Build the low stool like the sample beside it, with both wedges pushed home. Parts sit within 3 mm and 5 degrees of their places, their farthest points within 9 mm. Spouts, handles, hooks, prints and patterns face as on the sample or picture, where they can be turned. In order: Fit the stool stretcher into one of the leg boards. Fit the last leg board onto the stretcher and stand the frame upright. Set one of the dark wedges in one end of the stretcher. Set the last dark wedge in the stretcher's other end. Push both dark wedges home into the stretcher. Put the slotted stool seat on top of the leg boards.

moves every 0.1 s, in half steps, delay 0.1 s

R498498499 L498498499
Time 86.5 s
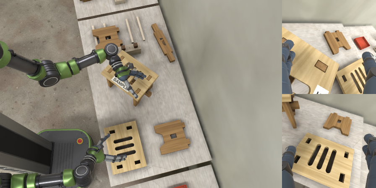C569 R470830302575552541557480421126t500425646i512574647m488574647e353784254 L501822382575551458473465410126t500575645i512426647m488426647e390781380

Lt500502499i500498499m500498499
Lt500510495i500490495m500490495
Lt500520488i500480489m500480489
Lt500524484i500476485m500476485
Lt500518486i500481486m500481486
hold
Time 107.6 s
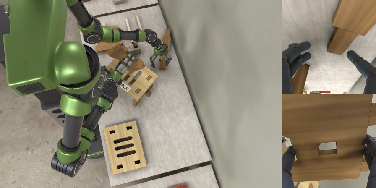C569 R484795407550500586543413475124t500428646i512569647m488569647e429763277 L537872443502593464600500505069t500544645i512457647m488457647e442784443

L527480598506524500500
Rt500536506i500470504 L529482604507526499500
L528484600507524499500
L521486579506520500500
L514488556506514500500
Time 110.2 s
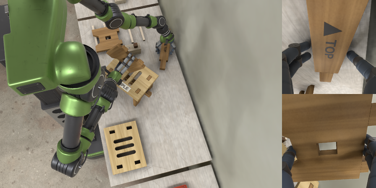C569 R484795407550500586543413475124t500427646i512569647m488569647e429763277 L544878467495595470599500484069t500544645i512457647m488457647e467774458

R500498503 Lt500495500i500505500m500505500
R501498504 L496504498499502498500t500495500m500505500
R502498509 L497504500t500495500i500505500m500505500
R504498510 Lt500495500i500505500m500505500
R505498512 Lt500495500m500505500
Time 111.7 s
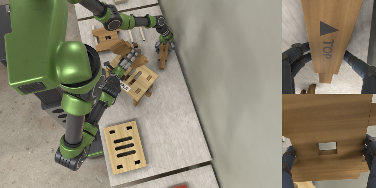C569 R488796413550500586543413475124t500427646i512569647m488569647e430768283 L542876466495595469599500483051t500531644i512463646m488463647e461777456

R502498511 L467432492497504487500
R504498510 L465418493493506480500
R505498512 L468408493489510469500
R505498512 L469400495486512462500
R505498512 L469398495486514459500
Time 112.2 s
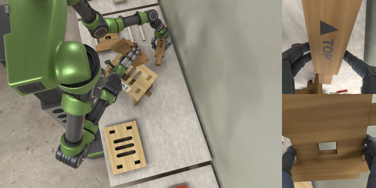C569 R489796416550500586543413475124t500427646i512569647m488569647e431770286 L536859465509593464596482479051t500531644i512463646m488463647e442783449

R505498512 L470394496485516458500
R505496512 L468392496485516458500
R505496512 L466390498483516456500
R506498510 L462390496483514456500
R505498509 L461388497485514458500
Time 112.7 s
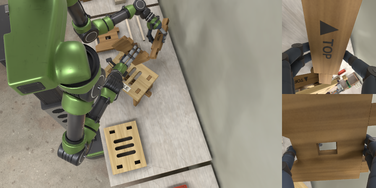C569 R491795419550500586543413475124t500427646i512569647m488569647e432772289 L530836464532581452583451473051t500531644i512463646m488463647e430785443

R504498510 L459386496485514458500
R504498510 L458384497485516458500
R505498512 L453384498483516456500
R506498513 L451386498485516458500
R510498518 L452394499484514461500
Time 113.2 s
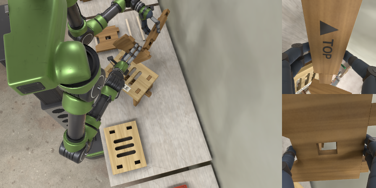C569 R492796421550500586543413475124t500427646i512569647m488569647e433773292 L521811463549562439560425472051t500531644i512463646m488463647e425785438

R513498524 L457406500487512466500
R515498529 L467428499491510474500
R518498532 L477450498493506482500
R515498527 L487472498496504490500
R511496519 L493488498
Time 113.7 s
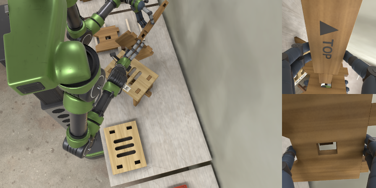C569 R496796427551500586543413475124t500427646i512569647m488569647e436777298 L515796463555548432543414474051t500531644i512463646m488463647e424785437

R504498510
R501498504
hold
hold
hold
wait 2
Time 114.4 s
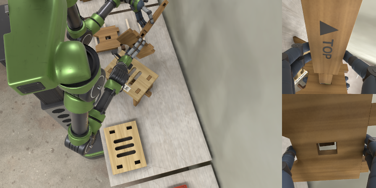C569 R497796429550500586543413475124t500427646i512569647m488569647e436778299 L515796463555548432543413474051t500531644i512463646m488463647e424785437

R497498497
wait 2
R497496500499502498500
R497496503497502497500
R497496505495502497500
R498498510493502498500
R499496511
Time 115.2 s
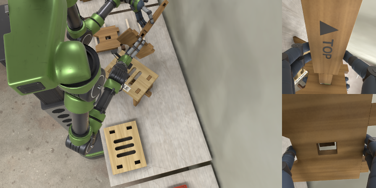C569 R497796429552502586542412477124t500427646i512569647m488569647e438778300 L515796463555548432543413474051t500531644i512463646m488463647e424785437

R501496513496502498500
R503496513 Lt500472491i500524495
R506498513
R509498513
R510498515
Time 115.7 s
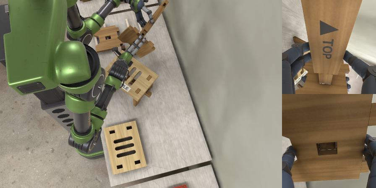C569 R498796432552503585541411478125t500427646i512569647m488569647e440779302 L515796464555548432543413474051t500531644i512463646m488463647e424785437

R509498516
R507496515
R506496513
hold
hold
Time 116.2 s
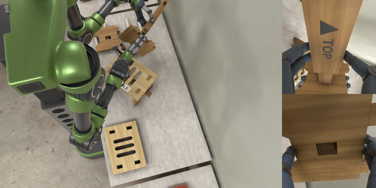C569 R499796434552504585541411479125t500427645i512569647m488568647e440780304 L515796464556548432542413474051t500531644i512463646m488463647e425785438

hold
R505496509
R506496513
R511496519
R515496527
R520496533 Lt500471490m500529493
R523496538
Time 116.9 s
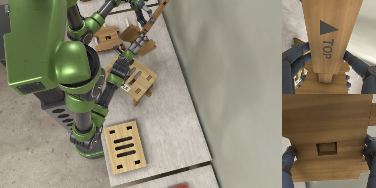C569 R500796436552503585541411478125t500427646i512569647m488569647e441781307 L515796464556548432542413474051t500531644i512463646m488463647e425785438

R524496540
R523496541
R523496541502500499500
R521496540
R521496537
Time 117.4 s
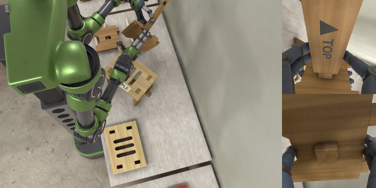C569 R504796442552503585541411478125t500427646i512569647m488569647e444783314 L515796465556548432542413474051t500531644i512463646m488463647e425785438

R520496533
R516496528
R514496525
hold
R507496515
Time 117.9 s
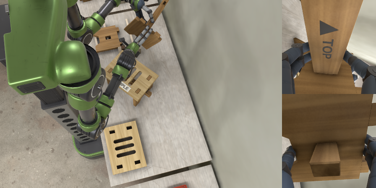C569 R507796447552503585541411478125t500427646i512569647m488569647e446784318 L515796465556548433542413474051t500531644i512463646m488463647e425785438

hold
R506496510
R501496502
R496494495
R496494495
hold
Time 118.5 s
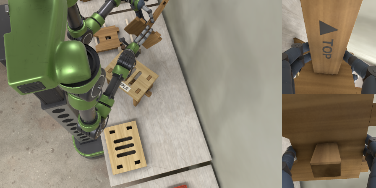C569 R506796446552503585541411478125t500427646i512569647m488569647e446784317 L515796464556548432543413474051t500531644i512463646m488463647e424785437

R500496500
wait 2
Lt500485496i500512498m500515497
Lt500499500i500501500m500501500
Lt500501500i500499500m500499500
Lt500503500i500498500m500498500
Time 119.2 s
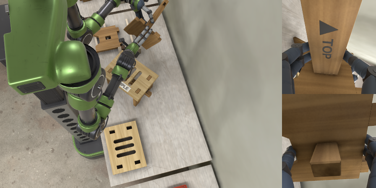C569 R506796446552503585541411478125t500427646i512569647m488569647e446784317 L515796464556548432543413474054t500532644i512461646m488461647e424785437

Lt500503500i500497500m500497500
Lt500511500i500493500m500493500
R499496498 Lt500519501i500485500m500485500
Lt500525501i500479500m500479500
Rt500538506i500471504 Lt500523501i500475500m500475499
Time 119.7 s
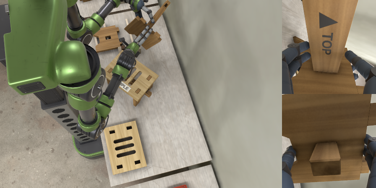C569 R506796446552503585541411478125t500427646i512569647m488569647e446784318 L515796463555548432543413474080t500547645i512450647m488450647e424785437

Lt500527498i500473496m500474496
Li500484497m500484497
Li500493498
hold
hold
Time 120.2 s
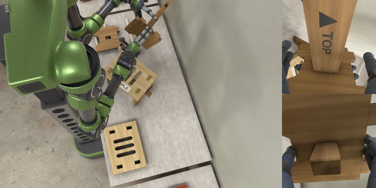C569 R506796446552503585541411478124t500427646i512569647m488569647e446784318 L515796463555548432543413474126t500578644i512422644m488423645e424785437

hold
hold
L496498498
L491496502
L482490507
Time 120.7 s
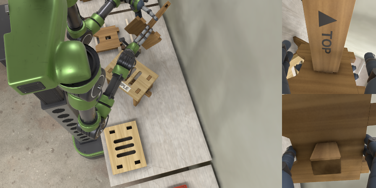C569 R506796446552503585541411478124t500427646i512569647m488569647e446784318 L515796463555548432543413474126t500579643i512422644m488423644e424785437

L472482514
L468482518503500500500
L468488518507500502500
R500500494500500497500 L478504514515500503500
R505504485497498497500 L492524507525500502500
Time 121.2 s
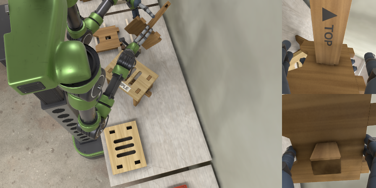C569 R506796446552503585541411478124t500427646i512569647m488569647e446784318 L509793467555549433543414472126t500579643i512422644m488423644e424785436

R519512467492496494500 L507544502534502502500
R534522444484494490500 L516560500542504503500
R548530424478492487500 L514568504545506503500
R559534404473490487500 L508572506547510502500
R566532393473486487500 L502570511547512502500
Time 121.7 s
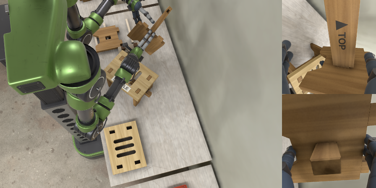C569 R513801437549510587536407490124t500427646i512569647m488569647e441783316 L511805469553567447544426449126t500579643i512422644m488423644e424785437

R568528386475484490500 L497568515548516501500
R567522381479482494500 L491566521547516499500
R565518380482480497500 L488566523544520499500
R563514377486480499500 L483564526543522500500
R560512374489480499500 L481562527543524500500
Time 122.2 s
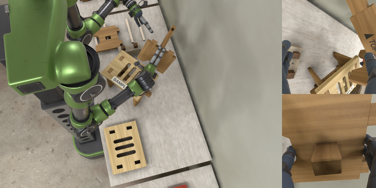C569 R527807412538523590531406511124t500427646i512569647m488569647e436783324 L510820473548581467536447423126t500579643i512422644m488423644e424785437

R555510371494480500500 L477558528541526499500
R552506370497480500500 L474556528538526498500
R545508368502480499500 L472554529538528498500
R541506367504482499500 L470554529537530500500
R536508365507482496500 L468552528537532500500
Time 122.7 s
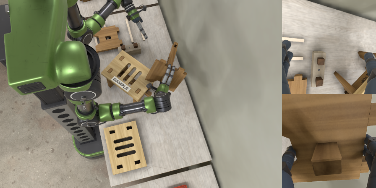C569 R538810385524527593528406519124t500427646i512569647m488569647e445785332 L505833480544588483518473406126t500579643i512422644m488423644e425785438

R534508365509484495500 L465550527534534500500
R528510364512484492500 L465548527534534500500
R523512361513486491500 L463546527533536501500
R515514362515486490500 L461546526533536501500
R511518363517488486500 L459544525530538501500
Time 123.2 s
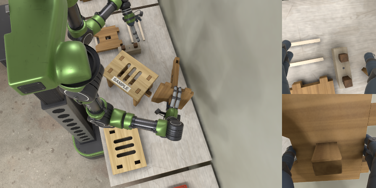C569 R545812356514519597522404516124t500427646i512569647m488569647e460785330 L498844486542591495493497400126t500579643i512422644m488423644e425785438

R505520363517488483500 L457542524528540502500
R501526364517490480500 L456540522527540503500
R496528371516492478500 L456538522525540505500
R491528383516494478500 L453538519524540506500
R490524406513496481500 L452534518524542506500
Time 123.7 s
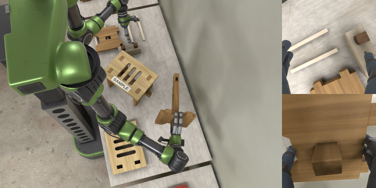C569 R546818328508506600507400505124t500427646i512569647m488568647e473782319 L490853492540592501464517408126t500579643i512422644m488423644e425785437

R490516434509496486500 L448532516521544506500
R493508461506498492500 L447530515519544507500
L444528514516544510500
L441526511516544512500
L437522510515544514500
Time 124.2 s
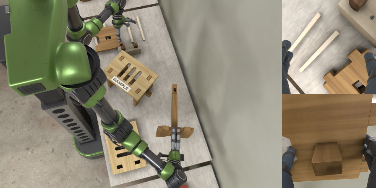C569 R545821316506500600499400500124t500427646i512569647m488568647e477780313 L479860495536593502436526428126t500579643i512422644m488423644e424785436

L433518505513544515500
L430512502512542516500
R497498500 L428506499510542518500
L425502496509542519500
L424498495504540520500
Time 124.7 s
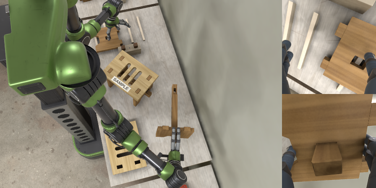C569 R545821316506500600499400500124t500427646i512569647m488568647e477780313 L464863495526597501414523454126t500579643i512422644m488423644e421785431

L428492494504536520500
L439490494502530517500
L455490494501522513500
L472494498499514508500
hold
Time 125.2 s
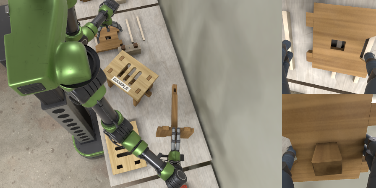C569 R545821316506500600499400500124t500427646i512569647m488568647e477780313 L451862494514599498404513476126t500579643i512422644m488423644e419784427

hold
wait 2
L497500500
R497496503
R498494504
hold
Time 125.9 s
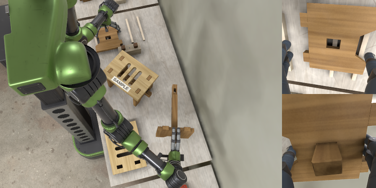C569 R545821316506500600499400500124t500427646i512569647m488568647e477780313 L450862494512599498403511478126t500579643i512422644m488423644e419784426

hold
hold
L498506501501500502500
L497514500503498503500
L497528500504498507500
L497540497504498510500
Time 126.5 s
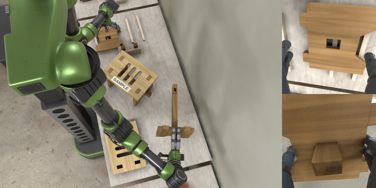C569 R545821316506500600499400500124t500427646i512569647m488568647e477780313 L450863494511599499403510477126t500579643i512422644m488423644e419784427

L499548498505498512500
Ri500472504 L497552497502498511500
L497546500501498510500
L498538501499498508500
L497526500500500506500
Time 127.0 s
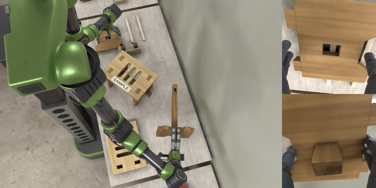C569 R545821316506500600499400500124t500427646i512569647m488568647e477780313 L450873493503600500403503476126t500579643i512422644m488423644e421785432

L498516501
L497508500500500503500
hold
hold
hold
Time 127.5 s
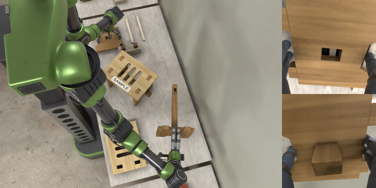C569 R545821316506500600499400500124t500427646i512569647m488568647e477780313 L450876493500600500403500476126t500579643i512422644m488423644e422785433

R499498496 Lt500496502i500504502m500504502
R499496487 L498502501499500498500
R503496473 Lt500496502i500504502
R507496459 Lt500501500i500503501m500505501
R511496451 Li500506500m500506500
R512496450 Li500506500
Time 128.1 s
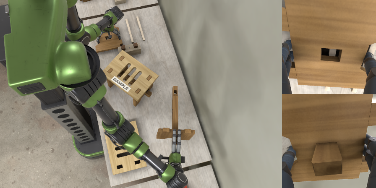C569 R546821311506500600499400500124t500427646i512569647m488568647e480778309 L450876493500600500403500476126t500577645i512427646m488428647e422785433

R508496461 Li500505500m500499500
R505496472 L496498501t500490504i500503502m500505502
L496496501t500476507i500513504m500516504
L496490501500500497500t500463508i500525505m500527505
L497480503500500494500t500462507i500529505m500530505
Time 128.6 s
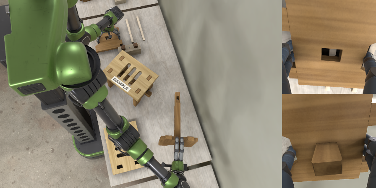C569 R548821304506500600499400500124t500427646i512569647m488568647e484775304 L450876493500600500403500476126t500574646i512430647m488430647e422785433

L498466501502502490500t500464506i500531505m500531504
L508448501502504487500
L520432499501506483500
L543424497499512477500
L565424496495518473500
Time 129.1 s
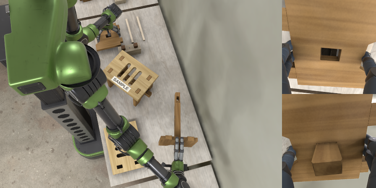C569 R548821304506500600499400500124t500427646i512569647m488568647e484775304 L452867493509600501403508478125t500572646i512430647m488430647e418784428

L587426491491526468500
L600426487490530467500
L605426480490534467500
L607426476488534468500
L606426469488534468500
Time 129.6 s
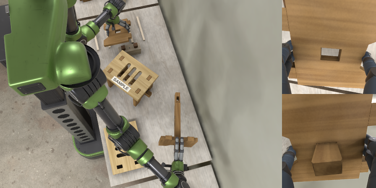C569 R548821304506500600499400500124t500427646i512569647m488568647e484775304 L473852490530595491405530497125t500572646i512431647m488431647e418784430

L605426465488534468500
L602428456488536468500
L601428452487536469500
L599430446487536469500
L598432442487536469500
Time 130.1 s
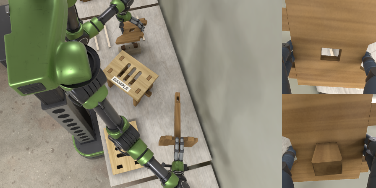C569 R548821304506500600499400500124t500427646i512569647m488568647e484775304 L496836481545585473415551517125t500573646i512431647m488431647e422785436

L592432436485536471500
L591432431486536472500
L588434424486536472500
L586438420485538473500
L583440415486538475500
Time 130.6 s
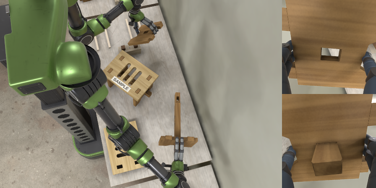C569 R548821304506500600499400500124t500427646i512569647m488568647e484775304 L516822465552571453434568532125t500573646i512431647m488431647e428785441

L580442412485538476500
L575444406485536476500t500465506m500531504
L572446403483536478500
L568450398483538478500
L564454394482538479500
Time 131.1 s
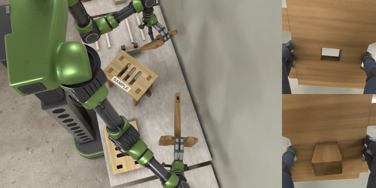C569 R548821304506500600499400500124t500427646i512569647m488568647e484776304 L533811445546557432457582539125t500573646i512431647m488432647e438784444

L560458389482538479500
L556464388480538480500
L550472387479540481500
L545482390474540483500
L537494393473538484500
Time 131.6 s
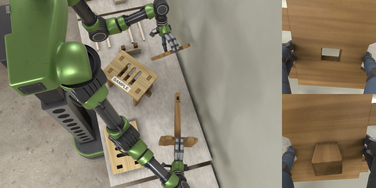C569 R548821304506500600499400500124t500427646i512569647m488568647e484776304 L546803420530540414480591536125t500574646i512432647m488432647e450782444

L531506399473536487500
L522522409471534488500
L514538424468532491500
L504562444464530492500
L498578462464526495500
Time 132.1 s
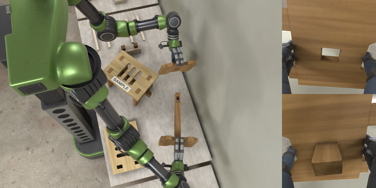C569 R548821304506500600499400500124t500427646i512569647m488568647e484776304 L551807399508518402497598518125t500574645i512432647m488432647e462778443

L492586475466520495500
L489580481472516498500
L487562479480510499500
L489540475
L492520475
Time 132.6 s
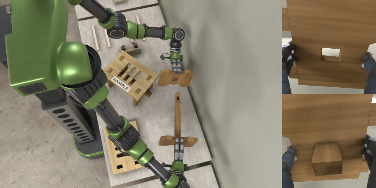C569 R548821304506500600499400500124t500427646i512569647m488568647e484776304 L550822393494496400500600496125t500574645i512432647m488432647e474772443

L493506480
hold
L495498497
Rt500539506i500473504
hold
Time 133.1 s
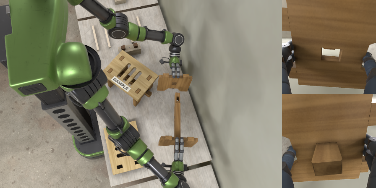C569 R548821304506500600499400500124t500427646i512569647m488569647e484776304 L549824390494496400500600496125t500574645i512432647m488432647e474772442

hold
hold
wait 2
R496494501 L494494502
hold
hold
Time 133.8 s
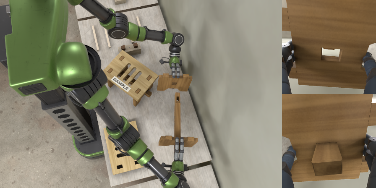C569 R548821304506500600499400500124t500427646i512569647m488569647e484776304 L549824390494496400500600496125t500574645i512432647m488432647e473772442

L497496503
hold
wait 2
R496504501e503506497 L496504501e506504500
R496518501e503520497 L496518501e506518500
R496534501e503536497 L496536501e506534500
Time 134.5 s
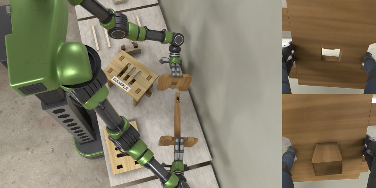C569 R548822304506500600499400500124t500427646i512569647m488569647e484777304 L549826390494496400500600496125t500574645i512432647m488432647e474773442

R497550503e506546498 L497550503e511542501
R497560503e509548495 L497560503e514544501
R497558503e507548496 L497558503e511546501
R497550503e505550496 L496552501e508548501
R496544501e503550497 L496546501e504548499
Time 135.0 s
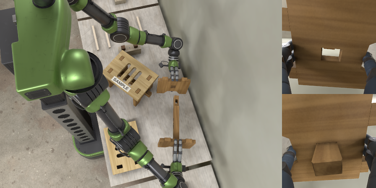C569 R548834304506500600499400500124t500427646i512569647m488569647e484787304 L549838390494496400500600496125t500574645i512432647m488432647e475783442

R496542501e503550497 L496544501e504548499
R496544501e503550497 L496546501e506548500
R497548503e504550499 L496548501e506548500
R497548503e504550499 L496548501e506548500
R497544503e504550499 L498544501e503550500
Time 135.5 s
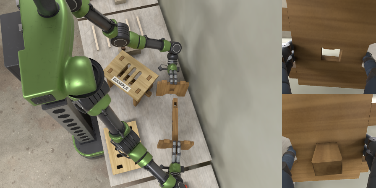C569 R548845304506500600499400500124t500427646i512569647m488569647e484798304 L549849390494496400500600496125t500574645i512432647m488432647e475794442

R497532503e500552503 L498532501e497554500
hold
L496504501
R496496501
hold
